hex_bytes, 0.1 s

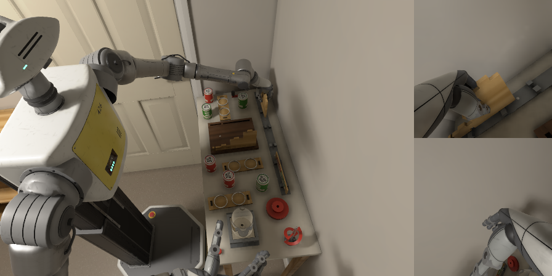R 12 628 165, 54 -1 84, 78 38 -49, 104, tips 9 -10 133, 25 112 135, 7 113 135, -11 113 131. L 195 1010 987, -1 100 0, -100 -1 -5, 4, tips 17 -41 135, 25 -61 135, 7 -61 134, -11 -72 131. Base. Camera 1894, -9 80 60, 99 11 0

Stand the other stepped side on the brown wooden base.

8008008008008008000008008008008008008008008008008008008007FE800784800800800FFF800800800800800800800800800800800800800800800
